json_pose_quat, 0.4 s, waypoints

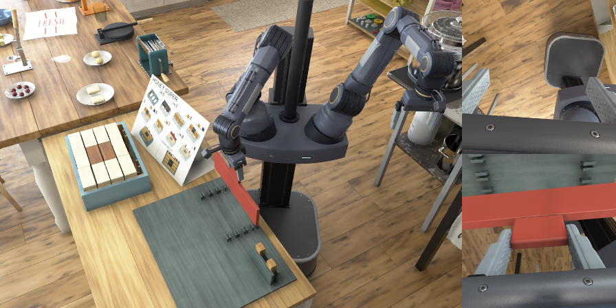R 363 -219 219, -9 15 -98, -87 -50 0, 59. L 362 331 455, 0 0 -100, 0 -100 0, 110. Base. Camera 1408 -217 1314, -72 -1 -70, -4 100 2
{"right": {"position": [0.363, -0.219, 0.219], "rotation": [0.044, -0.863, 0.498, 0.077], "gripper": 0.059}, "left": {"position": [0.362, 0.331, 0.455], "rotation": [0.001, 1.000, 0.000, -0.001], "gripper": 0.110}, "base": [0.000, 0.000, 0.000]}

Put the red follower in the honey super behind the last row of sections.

{"right": {"position": [0.390, -0.313, 0.248], "rotation": [0.044, -0.862, 0.498, 0.078], "gripper": 0.050}, "left": {"position": [0.363, 0.330, 0.455], "rotation": [0.000, 1.000, 0.000, -0.001]}}
